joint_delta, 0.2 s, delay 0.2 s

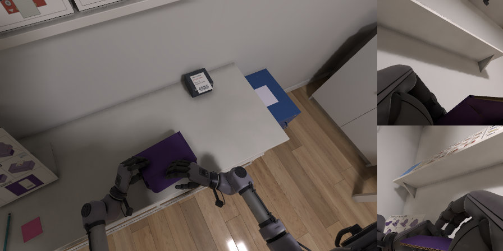R joints -21 2 101 110 -59 -82, 330 -16 933, 27 88 -39, 55 19 81, 64, tips 15 7 124, 24 86 125, 5 86 125, -15 89 122, -37 91 107. L joints -2 7 80 119 -61 -85, 445 54 927, 29 -89 -34, -55 13 -83, 3, tips 17 -28 124, 20 -45 124, 5 -47 125, -11 -47 120, -29 -50 109. Torso joints 651. Base. Camera 215 -26 1662, 38 -18 -91, -42 -91 0

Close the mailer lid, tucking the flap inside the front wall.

R475493615425526630501t500500500i500501500r500497499l501496503 L499499504496504508497t508465485i499509496m500510494r500504498l500502500 B500500500
